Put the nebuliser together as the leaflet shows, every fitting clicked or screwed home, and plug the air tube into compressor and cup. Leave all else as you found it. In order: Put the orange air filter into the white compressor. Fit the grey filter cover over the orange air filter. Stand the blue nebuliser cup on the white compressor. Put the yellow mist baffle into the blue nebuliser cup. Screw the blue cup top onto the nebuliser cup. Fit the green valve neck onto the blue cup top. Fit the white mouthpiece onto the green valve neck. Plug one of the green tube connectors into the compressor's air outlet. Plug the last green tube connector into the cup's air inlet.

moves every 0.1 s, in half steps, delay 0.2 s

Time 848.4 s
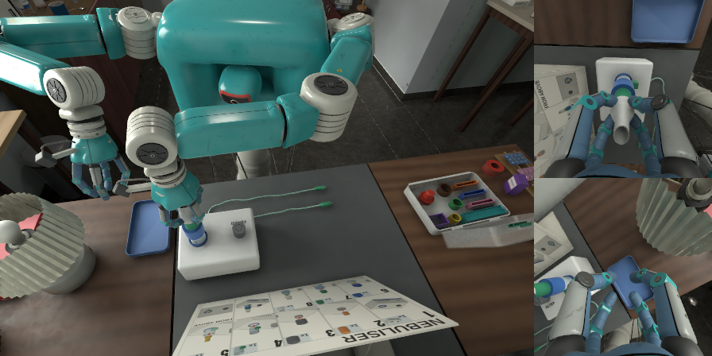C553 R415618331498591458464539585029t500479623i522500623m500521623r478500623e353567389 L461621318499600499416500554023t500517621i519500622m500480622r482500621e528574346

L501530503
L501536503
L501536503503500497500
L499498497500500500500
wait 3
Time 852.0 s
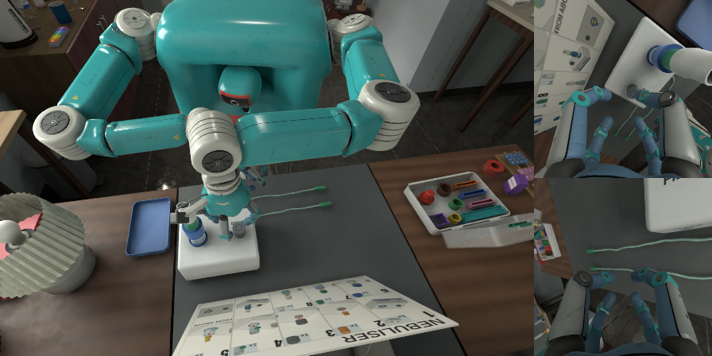C553 R501647358559581495443546568033t500477623i523500623m500523623r477500623e399604357 L487622313500600500400500501046t500530623i530500623m500470623r470500623e553576340

R600532488508482482500
R594530490506484483500
R586528490505486485500
R565520492503490488500
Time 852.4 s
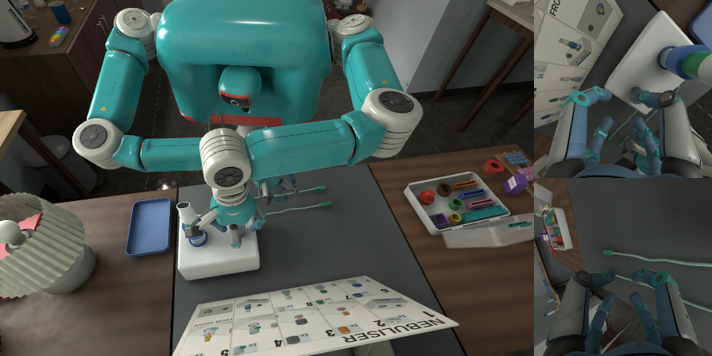C553 R520654356567574507440549563033t500477623i523500623m500523623r477500623e412610356 L488626313500600500400500496046t500530623i530500623m500470623r470500623e554578340

R542512495501494492500 L501496503
R521506498
hold
hold
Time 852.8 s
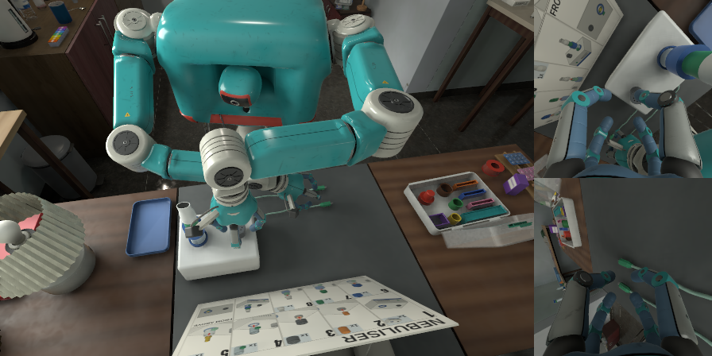C553 R535658355572567515439552560033t500477623i523500623m500523623r477500623e425615359 L488626313500600500400500496046t500530623i530500623m500470623r470500623e554578340

hold
R510504502 L498506510t500495500i496500500m500505500r505500500
R522510501500502500500 L496514518
R534518502500504500500 L497520523t500495500i496500500m500505500r505500500
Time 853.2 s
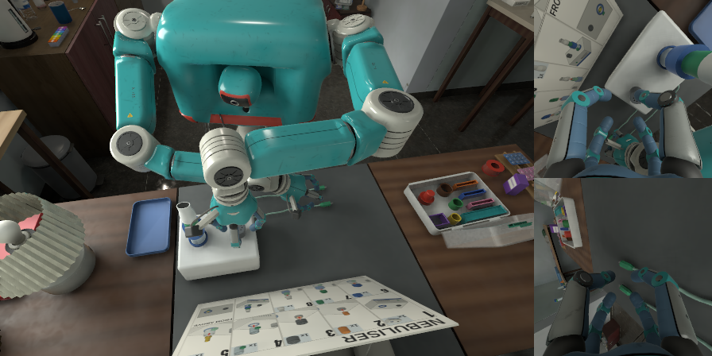C553 R536659355573567515439553560033t500477623i523500623m500523623r477500623e426615359 L488626313500600500400500496046t500530623i530500623m500470623r470500623e554578340

R539522502500506500500 L497520527t500495500i496500500m500505500r505500500
R531524503 L496522529t500495500i496500500m500505500r505500500
R519522502 L497524527t500495500i496500500m500505500r505500500
R510518502 L496522524t500495500i496500500m500506500r506500500
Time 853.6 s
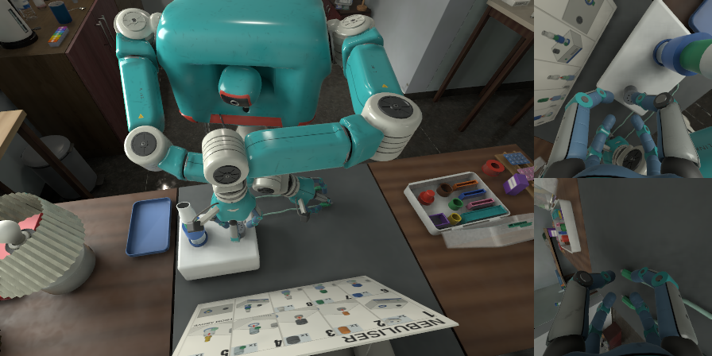C553 R543664355573567513441552562033t500477623i523500623m500523623r477500623e432617361 L487630318500600500400500496033t500523623i525500623m500476623r476500623e555580340

R505516502 L496516520t500495500i496500500m500506500r506500500
R504508502 L497508512t500495500i496500500m500506500r506500500
R501504503 Lt500495500i496500500m500506500r506500500
Rm500502501 Lt500495500i496500500m500506499r506500499
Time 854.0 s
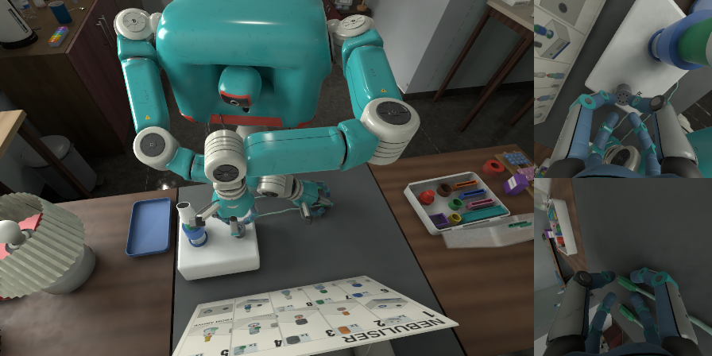C553 R545667355573567513441553562032t500477623i522500622m500522622r477500623e436620363 L486635322500600500400500496021t500517623i521500623m500482624r482500624e555583340

Lt500495500i496500500m500506499r506500499
Ri503500501 L501496503t500495500i495500500m500506500r506500500
Rm500503502 Lt500495500i495500500r505500500
Ri503500502 Lt500495500i495500500m500505500r505500500
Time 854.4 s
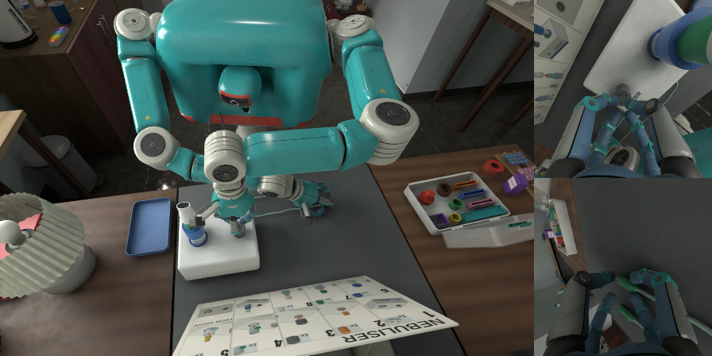C553 R545668355573567513441553562032t500477623i521500622m500522622r477500623e436620363 L486635323500600500400500496009t500511623i516500623m500489623r488500623e555583340

Ri504500502m500504502 Lt500495500i495500500m500506500r506500500
R501504503t500505500i497500501m500497501r505500500 Lt500495500i495500500m500506500r506500500
R502506505i496500501m500496501 Li495500500m500505499r506500499
Rt500505500m500496500 Li494500500
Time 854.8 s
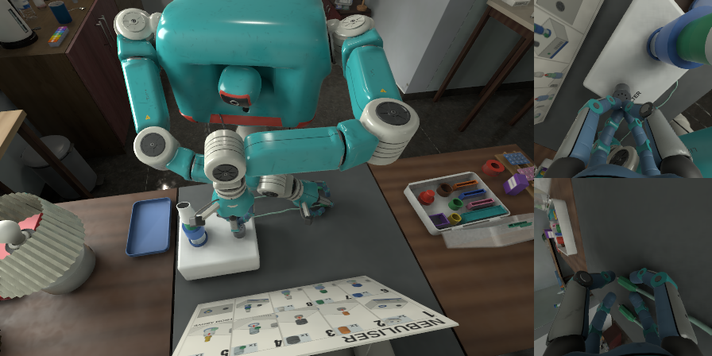C553 R545668355573567513441553562030t500477623i521500623m500521623r477500623e436620363 L486635323500600500400500496000t500506624i511500623m500493625r492500625e555583340

Rt500505500i496500500m500496500r505500500 Li493500499
R501504503t500505500i502500500m500501500r505500500 Lt500496498i497500498m500505497r507500497
Rt500505500i502500500r505500500 Lt500494497i494500497m500508496r509500496
Rt500505500r505500500
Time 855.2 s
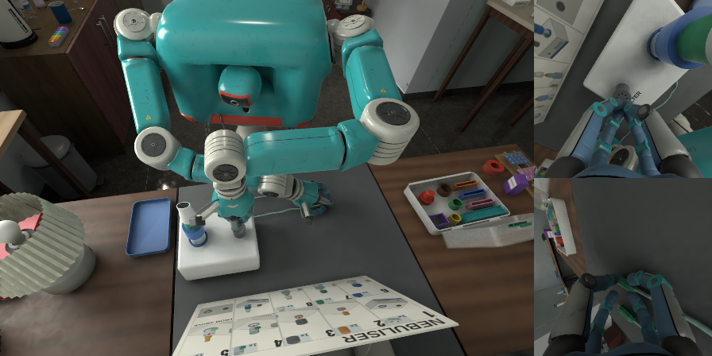C553 R545668356573567513441553562020t500483623i516500623m500517623r482500623e436620364 L486635323500600500400500496000t500506625i509500625m500493625r492500626e556583340

Rt500505500r505500500 Li494500497m500508496r510500495
Rt500505500r505500500 Lr509500495
Rt500505500r505500500
Rt500505500r506500500 Lt500495497
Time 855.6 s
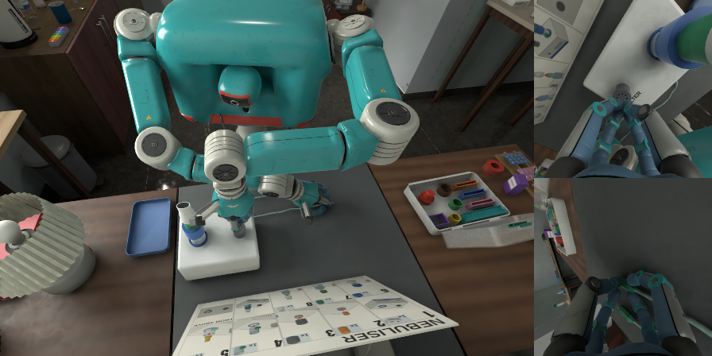C553 R546668356573567513441553562014t500489623i517500622m500516622r488500623e437620364 L486635323500600500400500496000t500506625i509500624m500494625r492500625e556583340

Rt500505500r506500500
Rt500505500r506500500
Rt500504497i498500499m500498499r506500496 Lt500494496i493500496m500509495
Rt500508494i490500496m500490496r513500491
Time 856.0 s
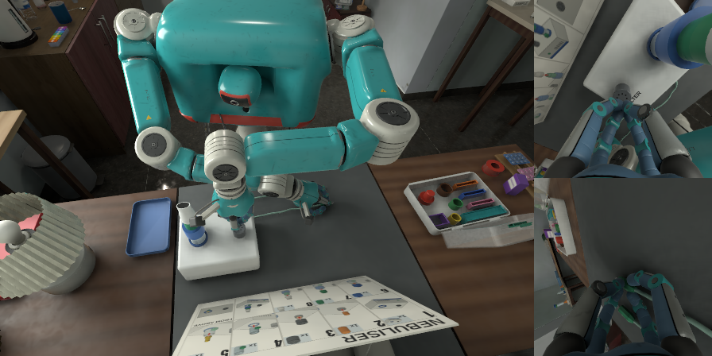C553 R546668356573567513441553562010t500494624i517500622m500517622r492500625e437620364 L486635323500600500400500496000t500506624i509500624m500494625r492500625e556583340

Rt500506495i493500497m500493497r509500493
Ri494500498 Lt500495497m500508496
R499494502 L499500502
R499480502 L500506500
R492464503500506500500r508500496 L502512501
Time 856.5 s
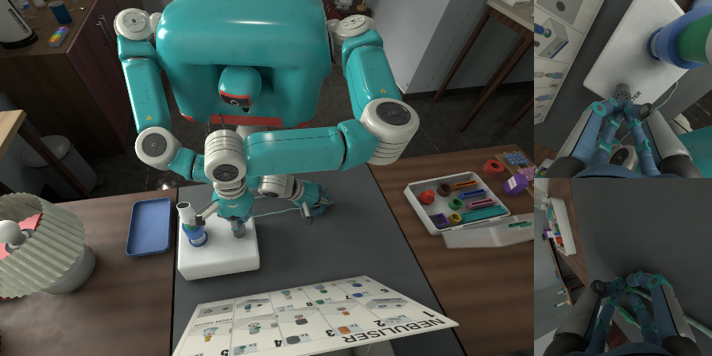C553 R546668356573567513441553562008t500494623i516500622m500516622r493500623e437620364 L486635323500600500400500496000t500506624i508500624m500494624r492500625e555583340

R477456503500518500500 L501514503
R463458505500528500500 L498514504
R456462506500534500500 L499514502i494500497r508500496
R454470506500536500500 L499514502t500495497m500507496
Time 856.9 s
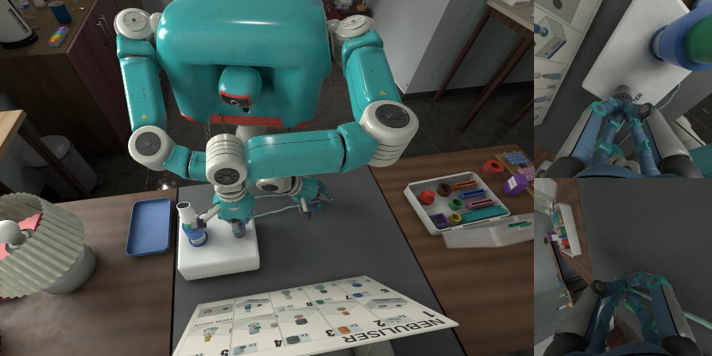C553 R542662355574567506447552566008t500494623i516500622m500516622r493500623e430616360 L486638323500600500400500496000t500506624i508500624m500494624r492500625e555585340

R453478503500536500500 L501512503
R451484502501536498500 L501514503r507500496
R448492503501538498500 L502518501
R449496501500538500500 L502522501m500507496
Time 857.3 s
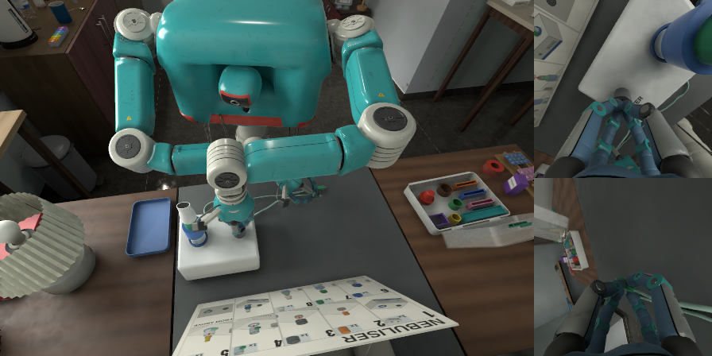C553 R532656356573567487466553578008t500494623i516500622m500516622r493500623e419622362 L486640323500600500400500496000t500506624i508500624m500494624r493500624e555586340

R450500500500536500500 L502528501t500496497e499524502
R450502500502536501500 L502530501r506500497
R447502501502536501500 Lt500485490i479500486m500521485r521500486
R448502499500536500500i494500497m500494498 Lt500474480i466500470m500535468r535500469
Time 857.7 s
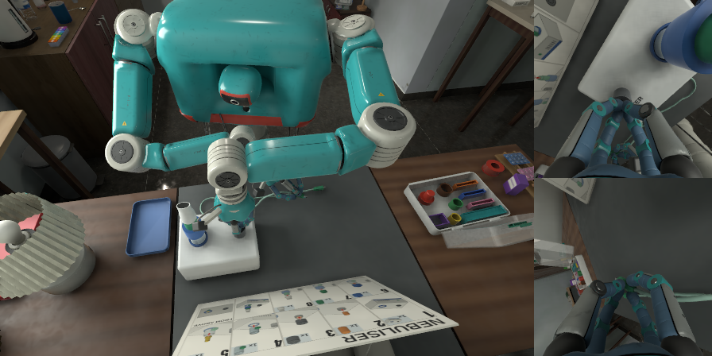C553 R521656355567567467489553584008t500494623i516500622m500516622r493500623e413631368 L486641323499600499400499496000t500506623i508500624m500494624r493500623e556587341

R446502498500538500500 Lt500468472i460500457m500541455r542500455
R448502499500536500500 L503528499i461500458r541500456
R447502501500536500500 Li462500459
R447502501500536500500 Lr541500457
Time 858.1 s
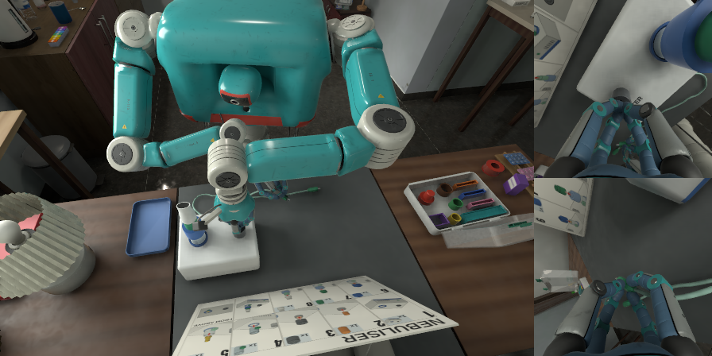C553 R511657355557567452509553584008t500494623i515500622m500516622r493500623e410636373 L486641323499600500400499496000t500504622i506500622m500496622r494500622e556587341

R448502499500538500500
R449504497500538500500e496528533
R449504497502536501500 Lt500469473m500541456r542500456
R448502499502536501500
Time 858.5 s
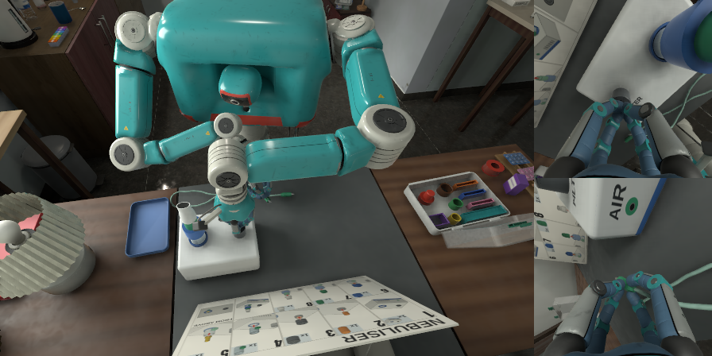C553 R499657355542566438532553579008t500494623i515500622m500516622r493500623e407642379 L486641323499600500400499496000t500504622i506500622m500496622r494500622e556587341

R448502499500536500500
R452502499500534500500
R460502497500530500500
R471502496500522500500i495501498m499493497
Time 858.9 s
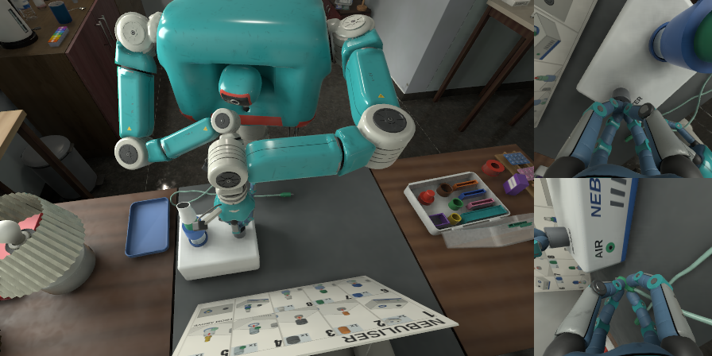C553 R487658355524567430552553568008t500494623i515500622m500516622r493500623e406646385 L486641323499600500400499496000t500504622i506500622m500496622r494500623e556587341

R486500496i495501498m499493497
Ri495501498m499493497
Ri495501498m499493497
Ri495501498m499493497
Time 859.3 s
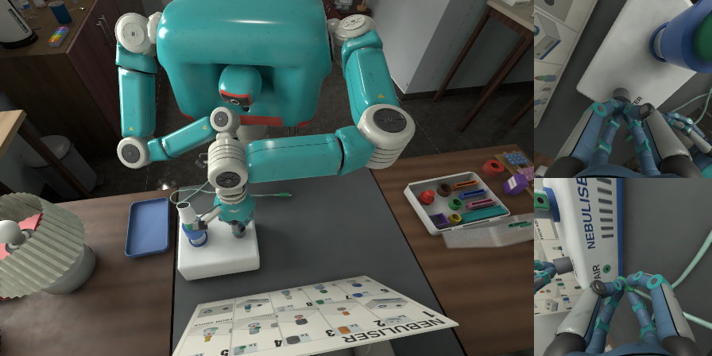C553 R481659354513567427562553559008t500494623i515500622m500516622r493500623e406648388 L486641323499600500400499496000t500504622i506500622m500496623r494500623e556587341

Ri495501498m499493497
Ri495501498m499493497
R500500496i495501498m499493497
R501500494i495501498m499493497
Ri495501498m499494497
Ri495501498m499494497
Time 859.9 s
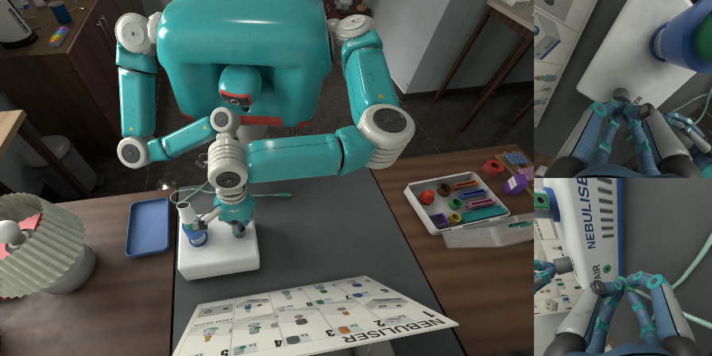C553 R481659354513567426561553559008t500494623i516500622m500516622r493500623e406648388 L486641323499600500400499496000t500504622i506500622m500496623r494500623e556587341

Ri495501498m499494497
Ri495501497m499494497
R498500484i495501497m499494497
R496500470498502499500i495501498m499494497
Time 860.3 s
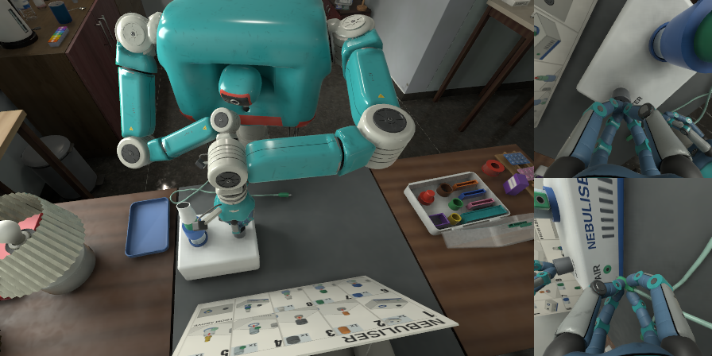C553 R481659354513567426561553559008t500494623i516500622m500516622r493500623e406648388 L486641323499600500400499496000t500504622i506500622m500496623r494500623e556587341

R497500463i495501498m499493497
R501500468i495501498m499493497
R501500474i495501498m499494497
R502500481i495501498m499494497
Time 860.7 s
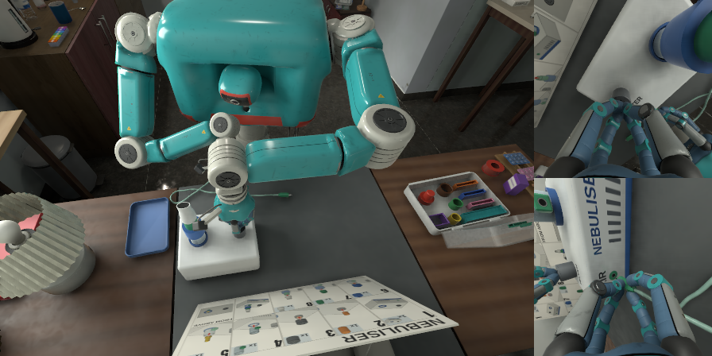C553 R481659348512566426562553558008t500494623i516500622m500516622r493500623e405646386 L486641323499600500400499496000t500504622i506500622m500496623r494500623e556587341

R499500487i495501498m499494497
Rt500506497i494501498m499492497r509500495
Rt500507497i492501497m499491496r511500494
Rt500507496i491501496m499490495r512500493
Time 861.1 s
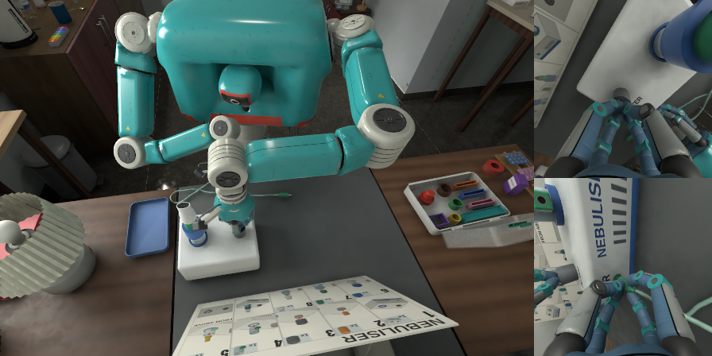C553 R481659346513566426562553558008t500495622i516500622m500516622r493500623e405646385 L486641323499600499400499496000t500504622i506500622m500496623r494500623e556587341

Rt500508495i490501495m499488494r513500492
R500500491497502501500t500509494i489501494m499487494r514500491
R502500490496504500500t500510494i488501494m499486493r515500490
R502500490496506498500i487501494m499485493r516500490
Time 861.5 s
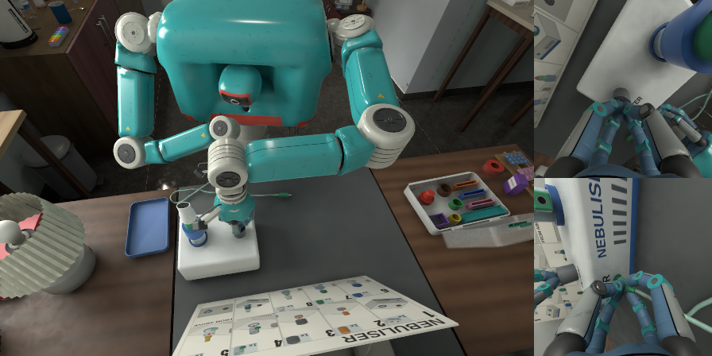C553 R481659346513566426562553558007t500495622i515500622m500516622r493500623e405646385 L486641323499600499400499496000t500504622i506500622m500496623r494500623e556587341

R500500489498506499500t500511493i486501493m499484492r517500489
R500500485498506499500t500512493i485501493m499483491r519500488
R502500481t500513492i484501492m499482490r520500487
R501500478i483501491m499481490r521500486
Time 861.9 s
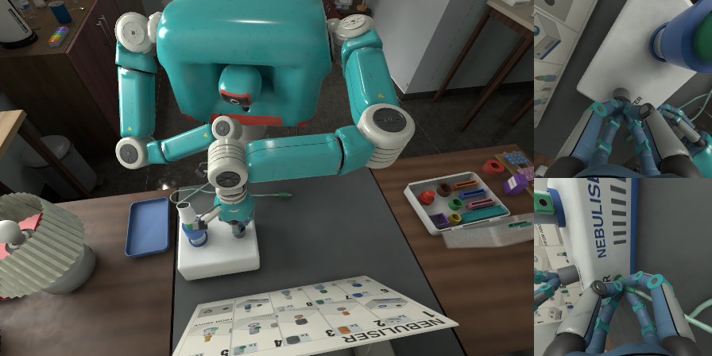C553 R481659345510565424564554554006t500496622i515500621m500516621r494500622e407647386 L486641323499600499400499496000t500504622i506500622m500496623r494500623e556587341

R501500474497502501500t500514491i482501490m499480489r522500485
R501500472t500514490i481501489m499479488r523500483
R500500471t500515489i479500488m500478487r524500482
Ri478500487m500477486r525500481
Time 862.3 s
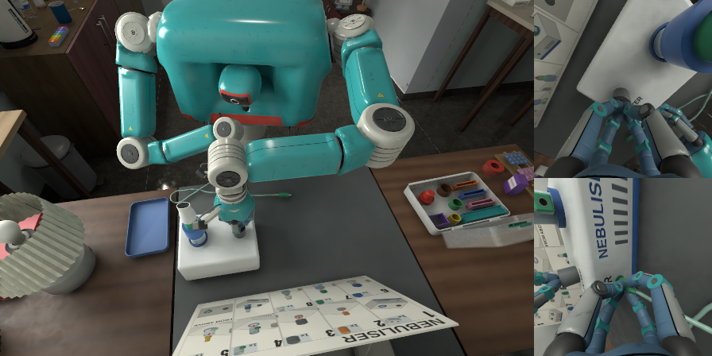C553 R482659344509565424565554554005t500497622i515500621m500515621r494500622e408646385 L486641323499600499400499496000t500504622i506500622m500496623r494500623e556587341

Rt500516489i477500486m500476486r526500480
Rt500516488i476500485m500475485r527500479
Rt500517488m500474484r528500478
R500500480t500518487i474500484m500473483r529500477
R500500485498502499500t500518486i474500482m500472481r530500475
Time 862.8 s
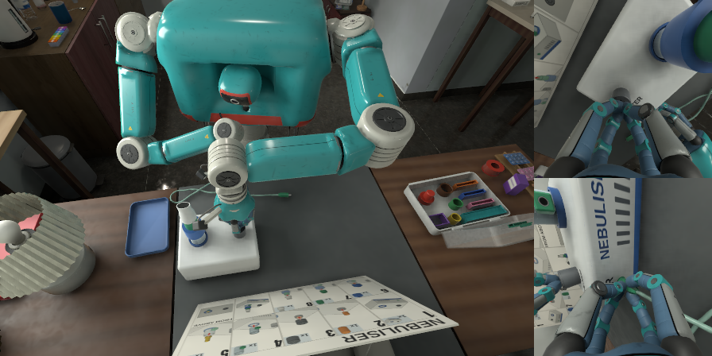C553 R482659344509565424564554554004t500497621i514500620m500515621r494500622e408646385 L486641323499600499400499496000t500504622i506500622m500496623r494500623e556587341

R500498491500502500500t500519485i473500481m500471481r530500474
R499498497503500499500i472500481m500470480r531500473
R499498502503500499500t500520484i471500479m500470478r532500471
R498498504t500521483i470500478m500469477r533500470
Rt500521482i469500476m500468475r533500469
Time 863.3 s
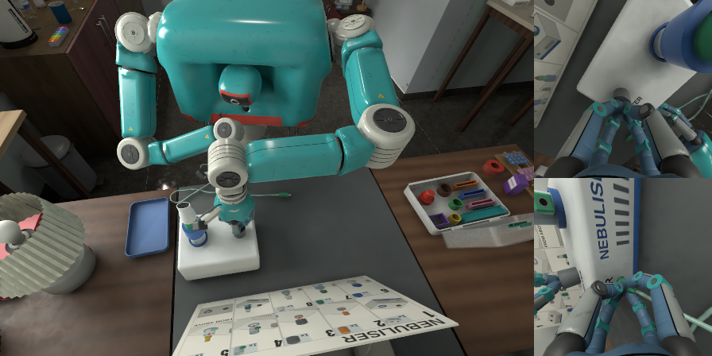C553 R482659344509566425565553555004t500498621i514500621m500515621r494500622e408646385 L486641323499600500400499496000t500504622i506500622m500496623r494500623e556587341

Rt500522482m500467475r534500468
Rt500522481i468500474m500466473r535500466
Rt500519485i472500480m500471479r530500474
Rt500508495i488500494m500488494r513500492
R498498499t500499500i501500500m500501500r499500500
Rt500498500i502500500m500502500r498500500
Rt500497500i503500500m500503500r498500500
Rt500497499i503500499m500503499r497500499
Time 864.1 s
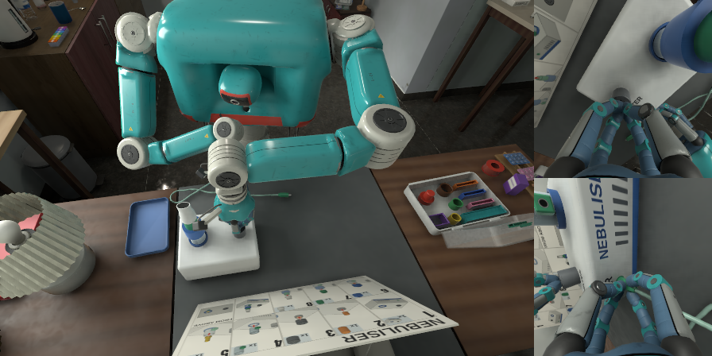C553 R481659344509566425565553554009t500495622i516500622m500517622r491500623e408646385 L486641323499600500400499496000t500504622i506500622m500496623r494500623e556587341

Rt500487501i510500501m500510501r489500500
Rt500487501i511500501m500512501
Rt500488501i507500501m500508501
R501500498t500494501i501500501m500501501
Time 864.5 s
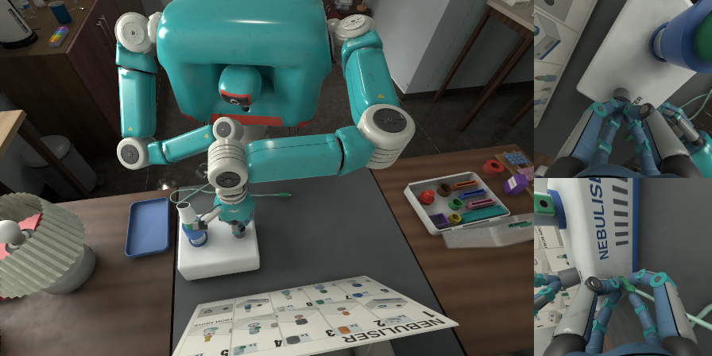C553 R481659344509566425565553554021t500488622i521500622m500523622r486500623e408646385 L486641323499600500400499496000t500504622i506500622m500496623r494500623e556587341

Ri496500501m500496501r498500500
R499500502i495500501m500493501
R498498504m500494500
R500498504
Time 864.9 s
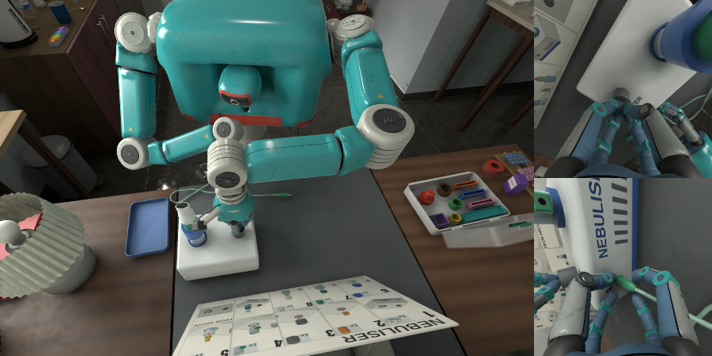C553 R481659344509566425565553554033t500479623i524500623m500526623r480500623e408646385 L485641323499600499400499496000t500504622i506500622m500496623r494500623e556587341

R500500504
hold
hold
hold
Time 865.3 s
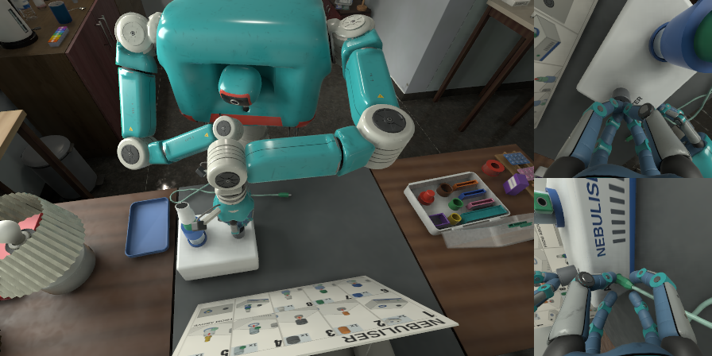C553 R481659346509566425565553554029t500479623i521500623m500521623r479500623e408647386 L485641323499600499400499496000t500504623i506500622m500496623r494500623e555587341

R500482500510492502500t500498500i502500500m500502500r498500500 L506512501t500472476i464500464m500538461r539500461
R500466500519486502500 L506494501t500490490i482500484m500519482r521500482
R505462504524490495500t500498500r498500500 L504462500t500515499i512500499m500490498r491500498
R509466510527500488500 L500428500t500525501i525500501m500473500r475500500
R512476512526510481500 L490406502i524500502r475500501
